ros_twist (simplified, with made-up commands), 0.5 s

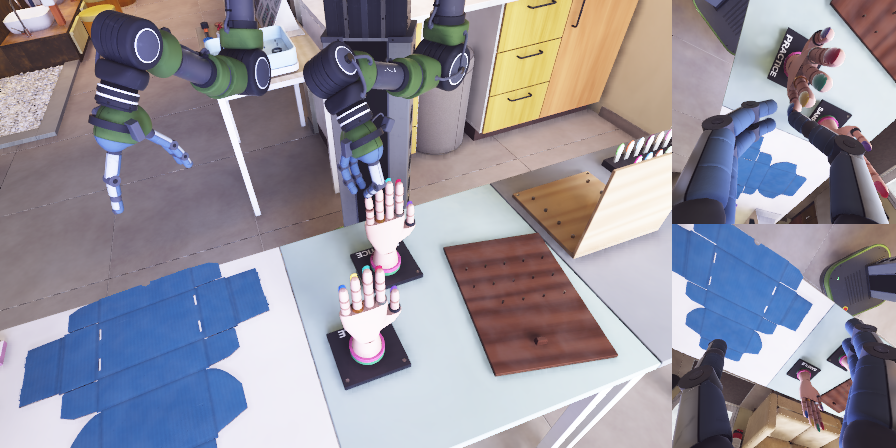R 563 -270 353, 0 0 -100, -94 35 0, 126, tips 0 -75 146, 12 74 147, -12 74 147. L 422 87 254, -1 -2 -100, 60 80 -2, 12, tips 0 13 143, 12 -16 146, -12 -16 146. Base. Camera 1031 237 792, -67 -24 -71, -24 97 -10

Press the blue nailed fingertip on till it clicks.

right_twist: {linear: {x: 0.001, y: 0.000, z: 0.000}, angular: {x: 0.00, y: 0.00, z: 0.00}}
right_gripper: {position: 0.126}
right_thumb: {thumb_x: 0.000, thumb_y: 0.000, thumb_z: 0.000}
right_index: {index_x: 0.000, index_y: 0.000, index_z: 0.000}
right_middle: {middle_x: 0.000, middle_y: 0.000, middle_z: 0.000}
left_twist: {linear: {x: 0.002, y: 0.003, z: -0.023}, angular: {x: 0.00, y: 0.00, z: 0.00}}
left_gripper: {position: 0.021}
left_thumb: {thumb_x: 0.000, thumb_y: 0.009, thumb_z: 0.003}
left_index: {index_x: 0.000, index_y: 0.000, index_z: 0.000}
left_middle: {middle_x: 0.000, middle_y: 0.000, middle_z: 0.000}
cmd_vel: {linear: {x: 0.000, y: 0.000}, angular: {z: 0.000}}
